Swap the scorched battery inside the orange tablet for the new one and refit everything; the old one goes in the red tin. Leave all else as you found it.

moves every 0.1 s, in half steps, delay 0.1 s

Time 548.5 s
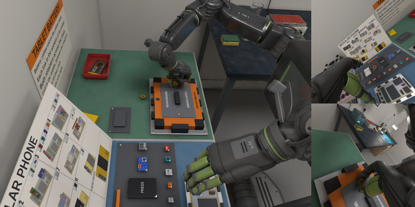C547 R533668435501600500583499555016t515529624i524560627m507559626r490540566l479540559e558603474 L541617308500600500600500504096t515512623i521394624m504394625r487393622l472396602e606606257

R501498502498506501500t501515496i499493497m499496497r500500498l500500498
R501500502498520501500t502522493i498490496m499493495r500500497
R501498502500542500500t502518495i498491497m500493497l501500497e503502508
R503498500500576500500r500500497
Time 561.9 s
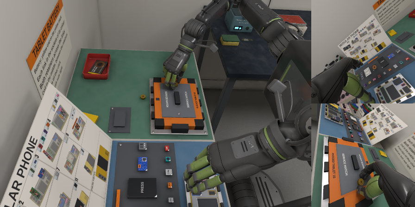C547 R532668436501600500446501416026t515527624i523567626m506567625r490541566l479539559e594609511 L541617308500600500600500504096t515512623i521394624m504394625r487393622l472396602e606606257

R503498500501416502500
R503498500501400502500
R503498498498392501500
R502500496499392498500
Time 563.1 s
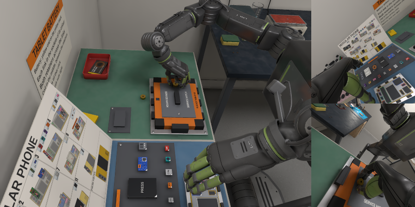C547 R533668435500600499599500517026t515527624i523567626m506567625r490541566l479539559e559607478 L540617308500600500600500504096t515512623i521394624m504394625r487393622l472396602e606606257

R502498503501430502500
R501498502500474500500
R501498502
R501498504500500500500
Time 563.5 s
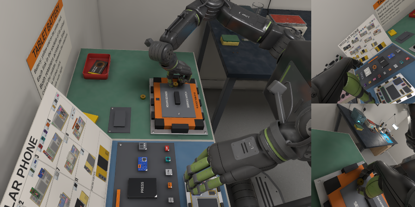C547 R533668435500600500583500555026t515527624i523567626m506567625r490541566l479539559e559603474 L541617308500600500600500504096t515512623i521394624m504394625r487393622l472396602e606606257

R501498502t500504500i500496500m500496500
Rt500505500i500494500m500495500
Rt500505500i500494500m500495500
R502498503500502500500t500500499i500494500m500495500
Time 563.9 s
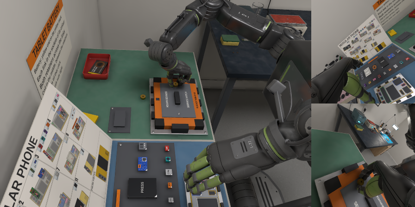C547 R533668435500600500583500555019t515529625i523563626m506563625r490541566l479539559e558603474 L540617308500600500600500504096t515512623i521394624m504394625r487393622l472396602e606606257

Rt500499500m500495500
Ri500499500m500495500
R501500502500502500500t500503500i500497499m500499500
R501500502500516500500t501514496i499492497m500495497r500500499l500500499
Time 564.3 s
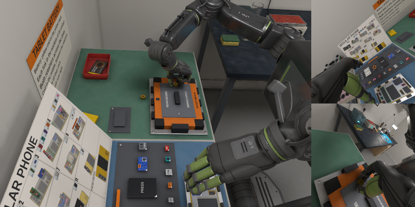C547 R533668436500600500584500555017t515528625i524560626m506559626r490541566l479539559e559603474 L541617308500600500600500504096t515512623i521394624m504394625r487393622l472396602e606606257

R500500500500534500500t502522493i498488496m500492495r500500497l500500497e502502506
R501498502500566500500m500491495
R501498502498596501500i498488496m500490496r500500497e517506535
R501498502498610501500t504522492i498486495m499489495r500500497l501501498
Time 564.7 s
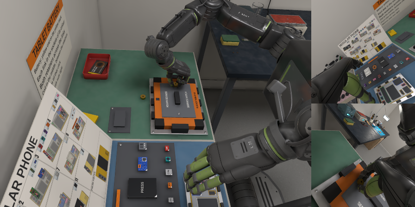C547 R533668435500600500598500520013t514531624i524559626m506559625r490541563l479539557e560604478 L540617308500600500600500504096t515512623i521394624m504394625r487393622l472396602e606606257

R501498502500614500500t505525491i497485495m499488495l501501498e537508560
R500498503500616500500t505527489i496485494m499487493r500500497l500501498
R500498503500616500500i496485494l500500498e559500573
R500498503500616500500t506527489r500501497l500500498
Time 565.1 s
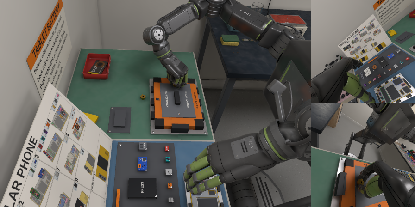C547 R533668435500600501578500438012t514531624i524559626m506558625r490541560l479541554e570605493 L540617308500600500600500504096t515512623i521394624m504394625r487393622l472396602e606606257

R501498504500616503500m499487494l500501498e578492571
R501498504500614503500
R502498503498608501500i496483493r500501498l500501498
R501498502498596501500e564482537
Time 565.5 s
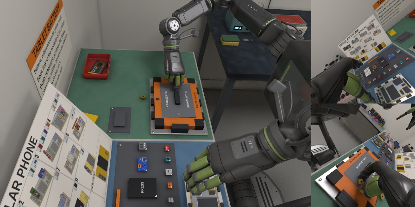C547 R532668436501600501504501400012t515532624i524559626m506558625r490541557l478541552e587604506 L541617308500600500600500504096t515512623i521394624m504394625r487393622l472396602e606606257

R503498500498580501500
R503498500501568502500
R503498500500564500500t504523492i498485494m499490495r499501499
R503498500500562500500t503520493i498486495m499492496e515484503
